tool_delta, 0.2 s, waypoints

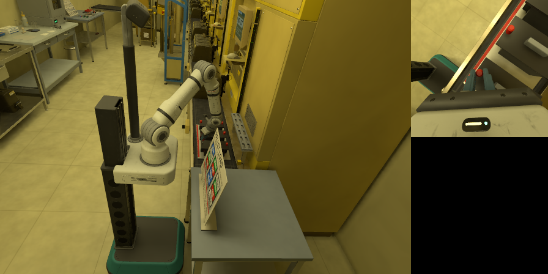R 86 954 1391, -29 91 29, 73 1 68, 17. Base. Camera 1048, 6 56 83, 99 -10 0

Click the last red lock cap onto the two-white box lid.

R498500504500500500491 B500500500
